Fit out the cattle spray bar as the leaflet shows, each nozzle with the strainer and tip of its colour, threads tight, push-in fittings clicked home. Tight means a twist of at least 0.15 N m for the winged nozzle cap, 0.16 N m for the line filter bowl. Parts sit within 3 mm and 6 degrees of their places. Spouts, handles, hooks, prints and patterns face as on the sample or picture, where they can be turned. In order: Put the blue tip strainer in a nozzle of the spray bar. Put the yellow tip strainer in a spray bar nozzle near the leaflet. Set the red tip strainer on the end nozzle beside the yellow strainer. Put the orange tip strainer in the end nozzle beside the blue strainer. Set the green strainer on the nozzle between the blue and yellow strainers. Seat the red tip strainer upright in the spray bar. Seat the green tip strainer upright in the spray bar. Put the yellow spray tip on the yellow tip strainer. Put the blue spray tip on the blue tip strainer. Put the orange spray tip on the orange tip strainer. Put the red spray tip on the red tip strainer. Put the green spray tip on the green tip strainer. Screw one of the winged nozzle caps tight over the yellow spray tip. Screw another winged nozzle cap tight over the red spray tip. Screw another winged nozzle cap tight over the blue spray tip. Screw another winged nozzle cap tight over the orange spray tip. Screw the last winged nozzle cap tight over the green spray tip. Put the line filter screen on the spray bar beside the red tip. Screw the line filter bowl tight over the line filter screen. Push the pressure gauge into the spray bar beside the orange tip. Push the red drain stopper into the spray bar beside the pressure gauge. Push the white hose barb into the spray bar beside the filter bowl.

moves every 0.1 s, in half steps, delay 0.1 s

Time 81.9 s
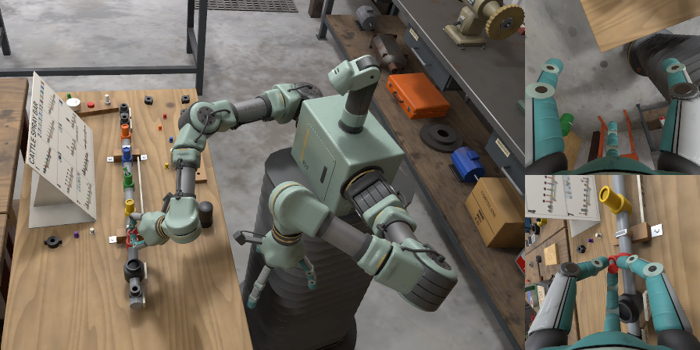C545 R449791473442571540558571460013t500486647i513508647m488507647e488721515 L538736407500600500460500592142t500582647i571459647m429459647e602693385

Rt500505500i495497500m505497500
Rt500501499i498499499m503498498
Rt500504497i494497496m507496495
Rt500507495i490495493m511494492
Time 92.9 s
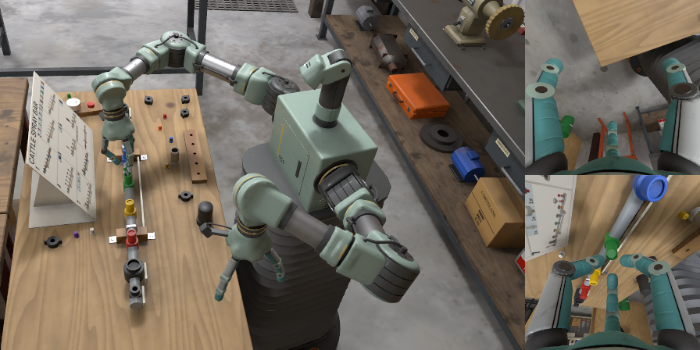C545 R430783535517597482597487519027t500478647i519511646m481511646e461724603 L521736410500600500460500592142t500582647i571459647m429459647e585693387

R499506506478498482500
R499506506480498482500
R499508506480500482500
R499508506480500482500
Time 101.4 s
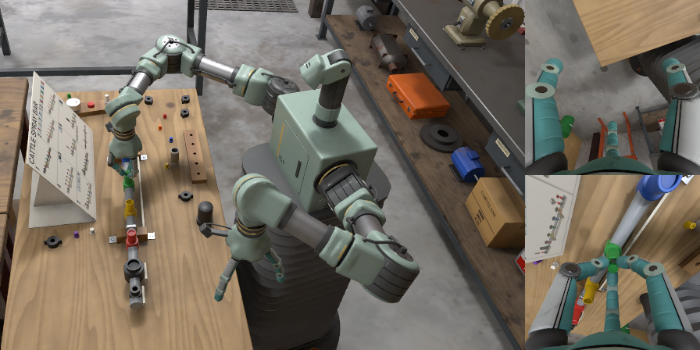C545 R433791531500600500598500520016t500484647i515508646m486508646e458724596 L521736410500600500460500592142t500582647i571459647m429459647e585693387

Rm499501500
R502494502t500496500i502501500m497502500
R502480502
R506464507500496500500t500498500i501501500m499501500
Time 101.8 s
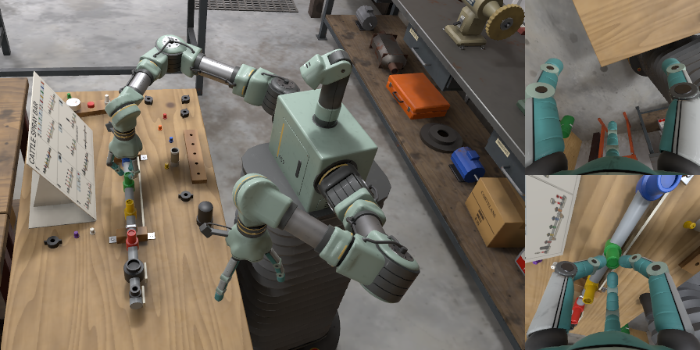C545 R433791531500600500598500520024t500480646i517510646m483510646e458724596 L521736410500600500460500592142t500582647i571459647m429459647e585693387

R523456532500486500500
R547458561500472500500
R567474589500464500500
R577492604500460500500
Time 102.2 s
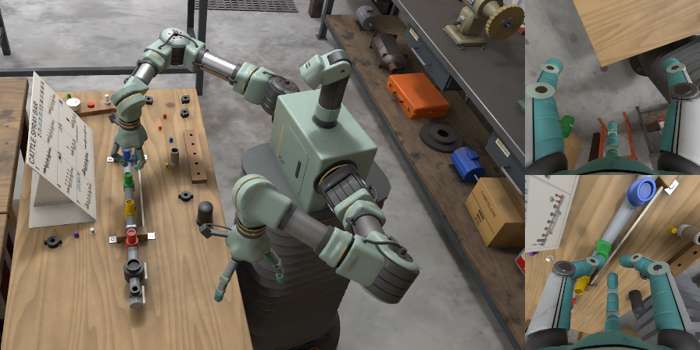C545 R438784537500600500595500530026t500479646i518511646m482510646e461720601 L521736410500600500460500592142t500582647i571459647m429459647e585693387

R580512609500460500500e558506604
R579530605500460500500
R572554594502460500500
R563576580502460500500
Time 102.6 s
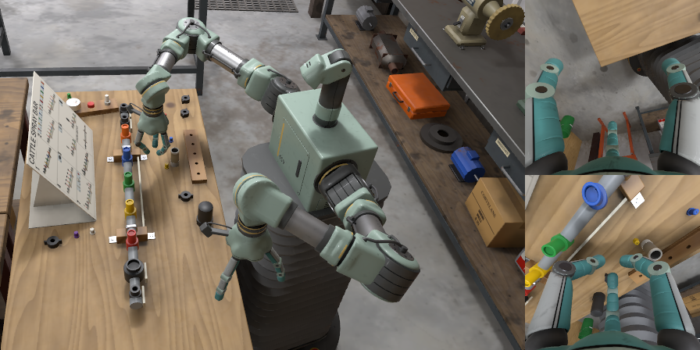C545 R451787556499600500585501553025t500479646i518511646m483510646e471721621 L521736410500600500460500592142t500582647i571459647m429459647e585693387

R546592557502462500500
R529596537500466498500
R515580519500474498500
R508554508500484500500
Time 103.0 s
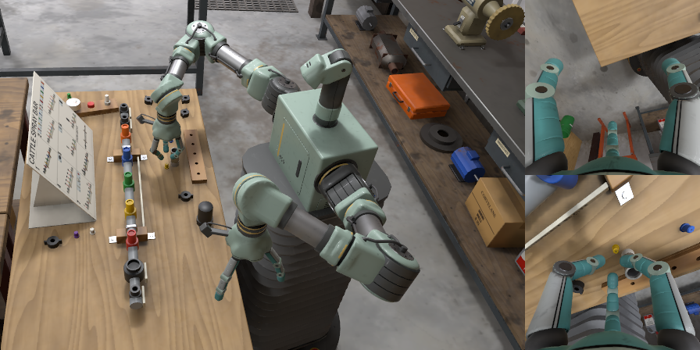C545 R459803565500600500571500570025t500479646i518511646m483510646e478728631 L521736410500600500460500592142t500582647i571459647m429459647e585693387

R504526501
R502508500
R502500500
hold
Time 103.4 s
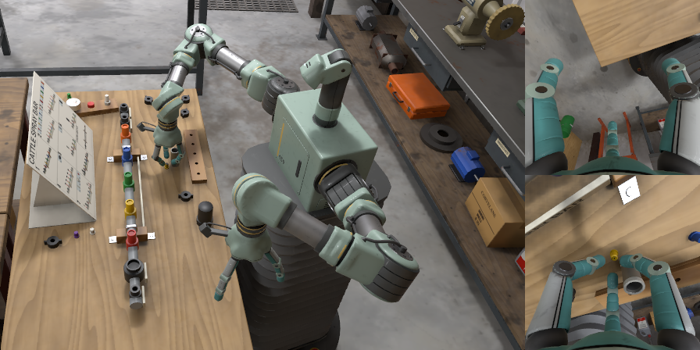C545 R459808566500600500568500574025t500479646i518511646m483510646e478731631 L521736410500600500460500592142t500582647i571459647m429459647e585693387

hold
hold
hold
R502496500
R502496498
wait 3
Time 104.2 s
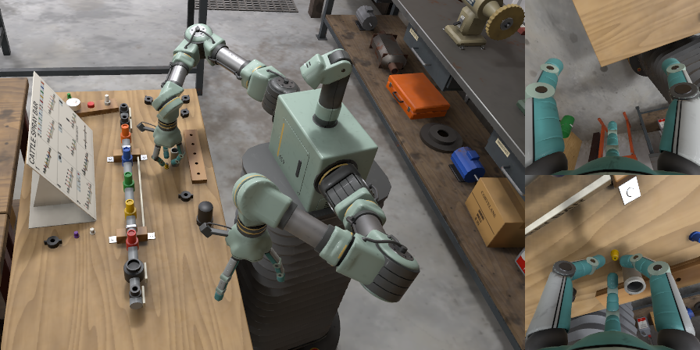C545 R459808566500600500568500574025t500479646i518511646m483510646e478731631 L521736410500600500460500592142t500582647i571459647m429459647e585693387

R499508504
R495520507t500503500i498498500m502498500
R496530509t500503499i497498499m503498499
R499532506t500503500i498499500m502499500
R503522503t500502499i498499499m503498499
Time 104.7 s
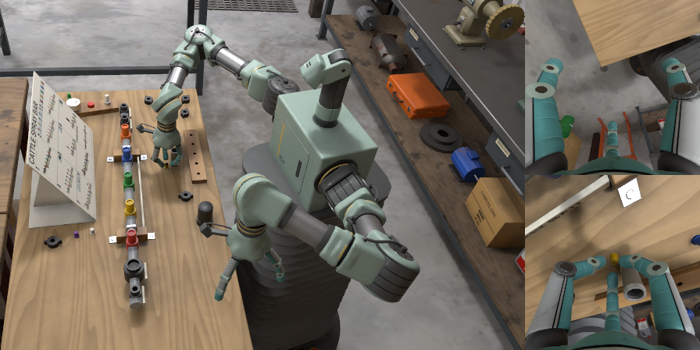C545 R458811566500600500568500574022t500481646i517510646m484509646e478732631 L521736410500600500460500592142t500582647i571459647m429459647e585693387

Rt500505498i494497497m506496497
R502500500t500501500i499499500m501499500
Rt500503500i496498499m503498499
Rt500501502i500500502m501500502
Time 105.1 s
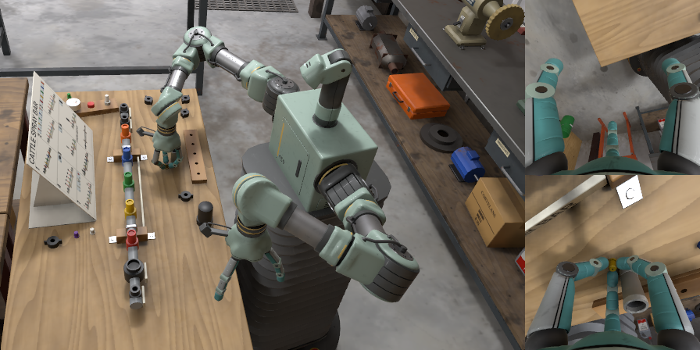C545 R458814567500600500568500574013t500485645i513507644m488507644e478734631 L521736410500600500460500592142t500582647i571459647m429459647e585693387

Rt500503501i499499502
Rt500503501i499499502m502499502
Rt500505500i497498500m503498500
Rt500505500i495497500m504497500
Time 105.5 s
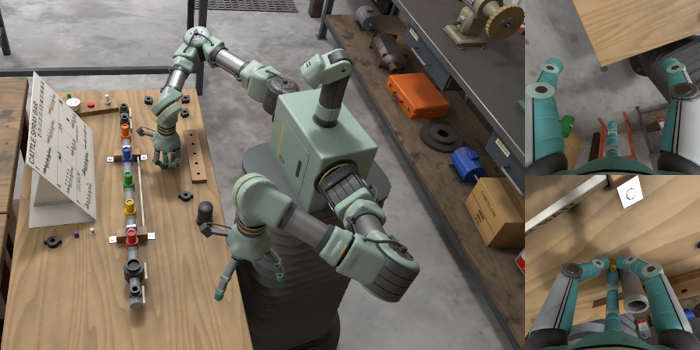C545 R458814567500600500568500574011t500487647i512507647m489507647e478734631 L521736410500600500460500592142t500582647i571459647m429459647e585693387

Rt500502499i497498498m503498498
Rt500505497i493496496m507496496
Rt500508495i489493493m511494493
Rt500509495m511494493
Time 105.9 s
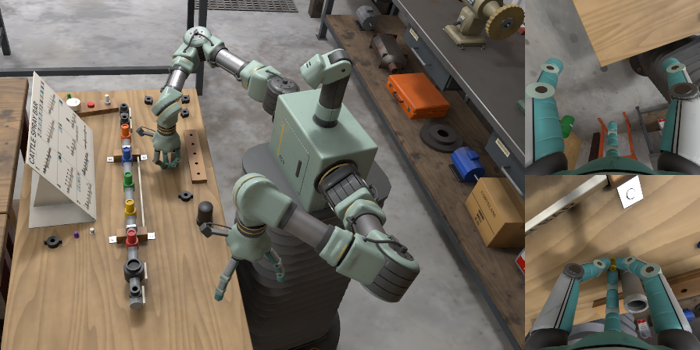C545 R458814567500600500568500574008t500489647i511506647m490506647e478734631 L521736410500600500460500592142t500582647i571459647m429459647e585693387

R502496502
R502480500
R502458498m510494494
R497424488e497466495
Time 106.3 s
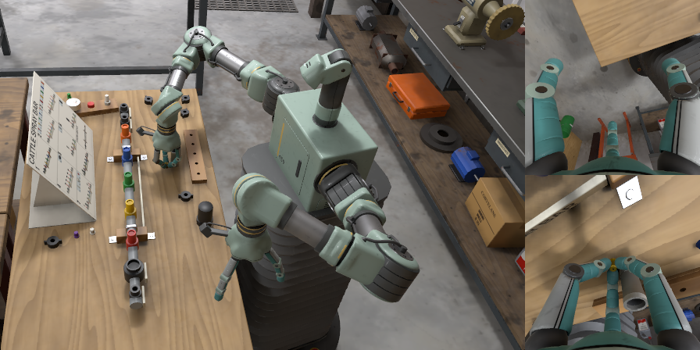C545 R458813567500600500568500574007t500489646i511506647m491506646e478733631 L521736410500600500460500592142t500582647i571459647m429459647e585693387

R494398475e488454484
R487388450e471446461
R481396426
R475414405
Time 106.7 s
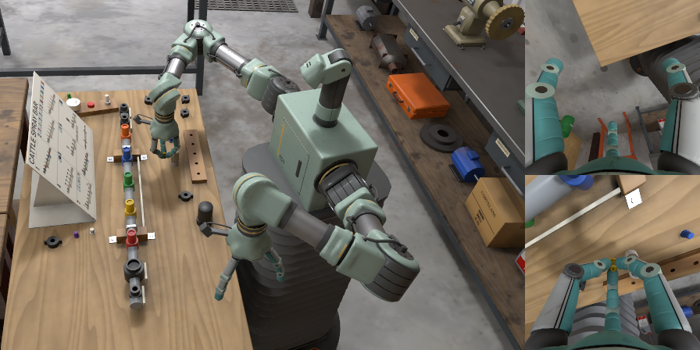C545 R456796561499600500568500574007t500489646i511506647m491506646e477727629 L521736410500600500460500592142t500582647i571459647m429459647e585693387

R470432392500502498500
R467450382
R467464378500502500500
R466476376
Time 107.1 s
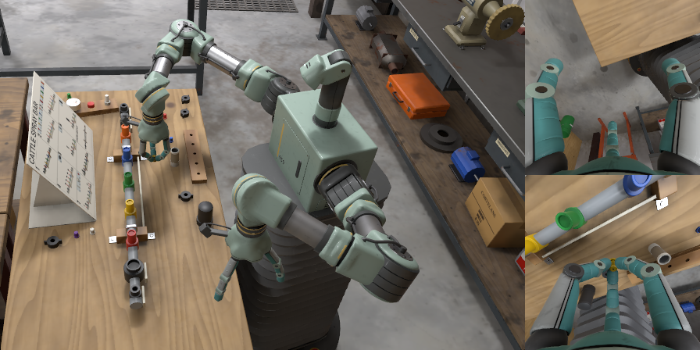C545 R451785542500600500568500573007t500489646i511506647m491506646e466719613 L520736410500600500460500592142t500582647i571459647m429459647e585693387

R466484374
R465490373
R466496374498502500500
R468504384i488494493
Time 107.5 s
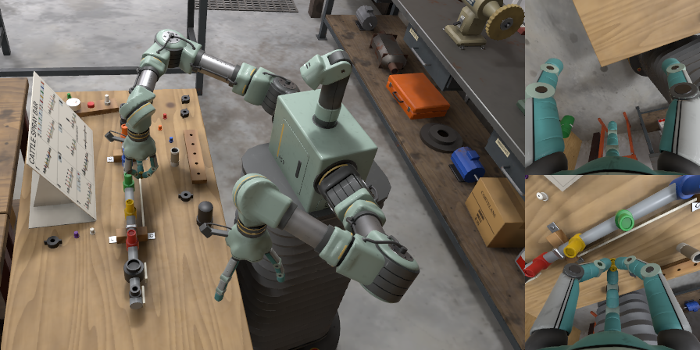C545 R444783519500600501569499573007t500489646i511506647m491506646e458716591 L521736410500600500460500592142t500582647i571459647m429459647e585693387

R472512402
R484520436
R491524471
R499518496
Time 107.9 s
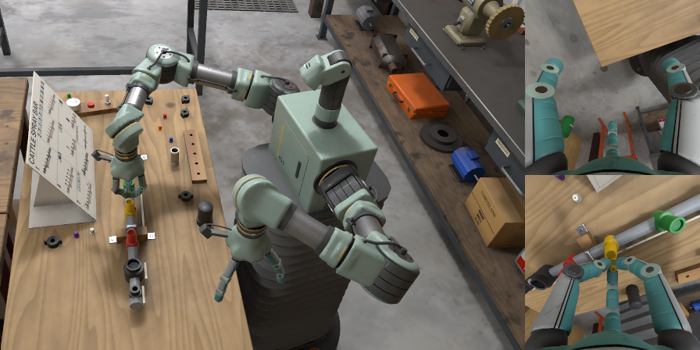C545 R440785503500600501569499572007t500489646i511506646m490506646e455717572 L521736410500600500460500592142t500582647i571459647m429459647e585693387

hold
hold
hold
hold
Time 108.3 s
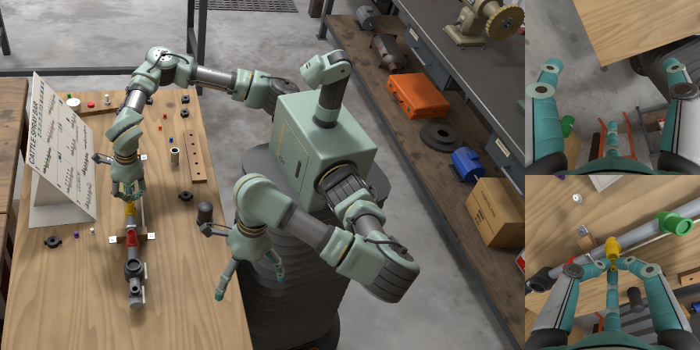C545 R440787503500600500569500572007t500489646i511506646m490506646e455719571 L521736410500600500460500592142t500582647i571459647m429459647e585693387

hold
hold
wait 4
R501498504
hold
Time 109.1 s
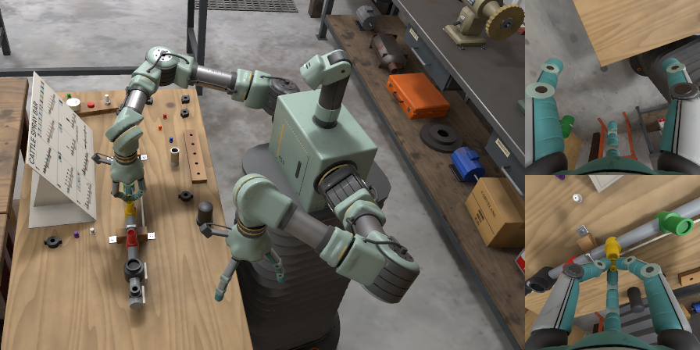C545 R440787503500600500569500572007t500489646i511506646m490506646e455719571 L521736410500600500460500592142t500582647i571459647m429459647e585693387

hold
R501506504
R501514504
R501518504
R500516502
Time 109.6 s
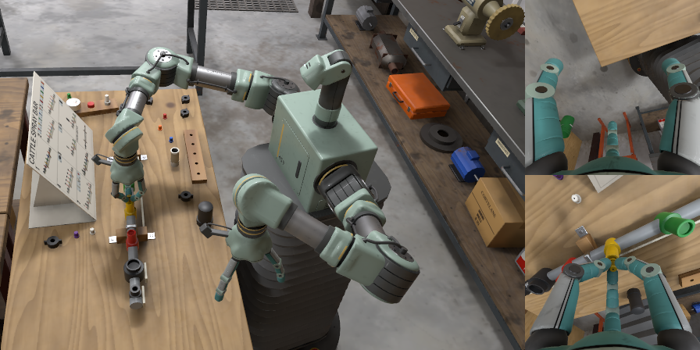C545 R439789503500600500569500572007t500489646i511506646m490506646e455720571 L521736410500600500460500592142t500582647i571459647m429459647e585693387

hold
R502504502i490494494m510495495
hold
hold
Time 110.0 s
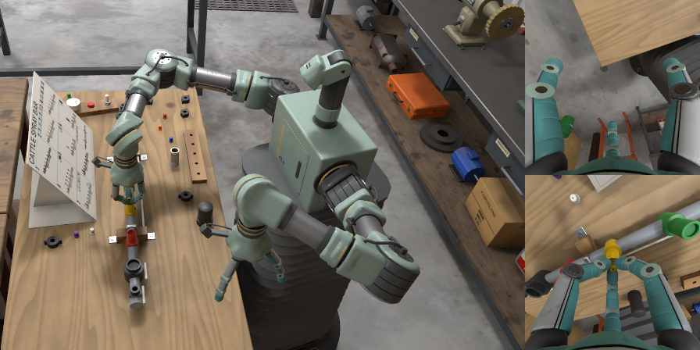C545 R439791503500600500569500572007t500489646i510506646m490506646e454721571 L521736410500600500460500592142t500582647i571459647m429459647e585693387

hold
hold
R501496504t500507496i491494495m510496495
Rt500503499i496497498m504498498
Rt500499500i500501500m499500500
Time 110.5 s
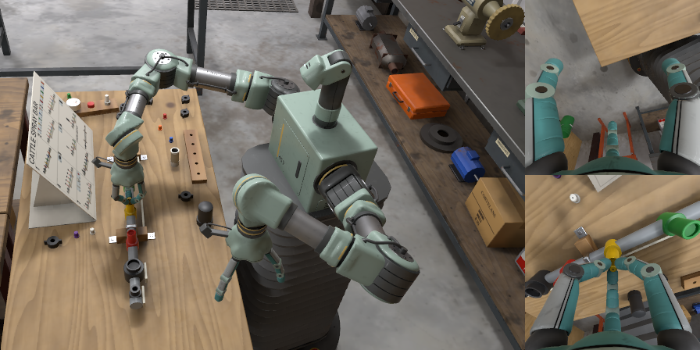C545 R439791503500600500569500572007t500489646i511506646m490506646e454721571 L521736410500600500460500592142t500582647i571459647m429459647e585693387

Rt500498500i501501500m498501500
Rt500497500i502502500m497502500
Rt500497500i503501500
hold
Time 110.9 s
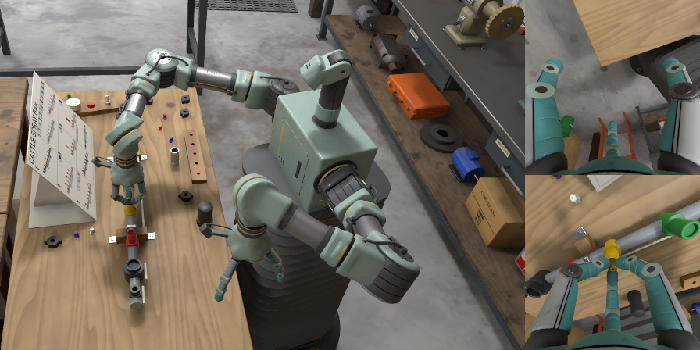C545 R439791503500600500569500572012t500487646i512508647m488507647e454721571 L521736410500600500460500592142t500582647i571459647m429459647e585693387

R502496502t500498500i501500500m498501500
hold
R502494502t500496500i503502500m496502500
R502482502t500496500
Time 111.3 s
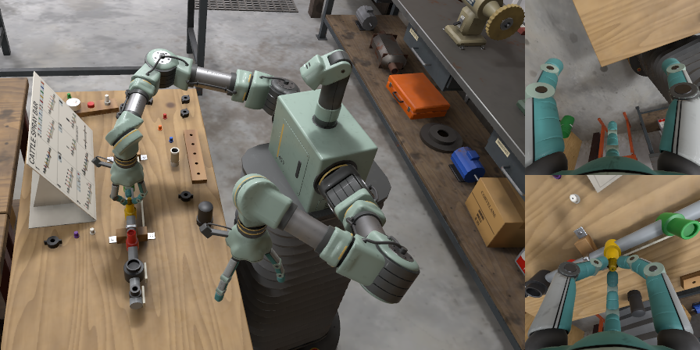C545 R439790503500600500569500572017t500484647i514508647m486508646e454721571 L521736410500600500460500592142t500582647i571459647m429459647e585693387

R504466507i503502500m497502500
R507450533t500498500i502501500
R512446565
R518460598500502500500
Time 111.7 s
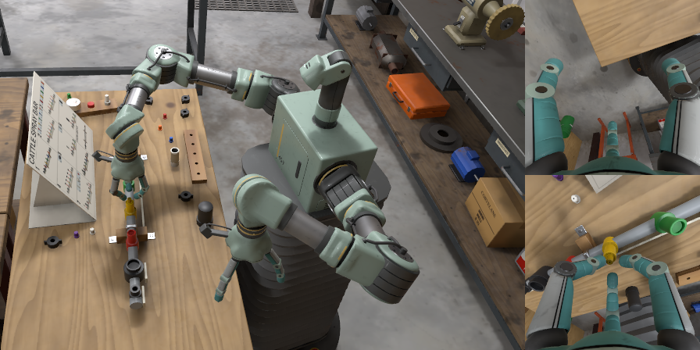C545 R440785506500600500569500572024t500480647i517510647m483510646e455718573 L521736410500600500460500592142t500582647i571459647m429459647e585693387

R525478619
R527494629
R525498630
R525500628500502500500
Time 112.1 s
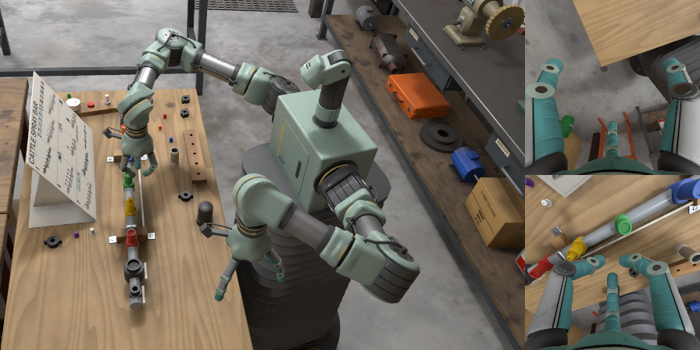C545 R444781526500600500570500572025t500479647i518510647m482510647e458715592 L521736410500600500460500592142t500582647i571459647m429459647e585693387

R526500627
R527502629
R527504629502502500500
R527508629
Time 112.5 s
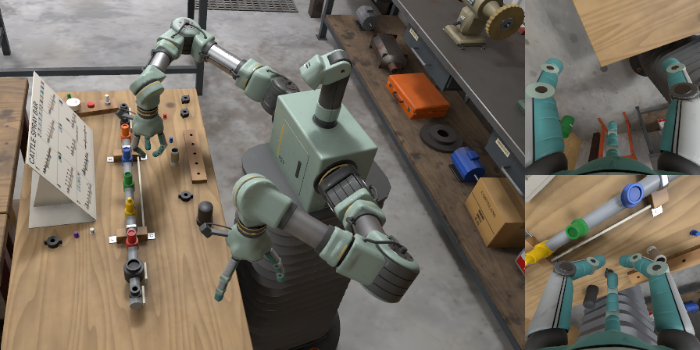C545 R448781548499600499570501571025t500479647i518510647m482510647e467717613 L521736410500600500460500592142t500582647i571459647m429459647e585693387

R526512627
R526516625
R526522623
R525530621500502500500
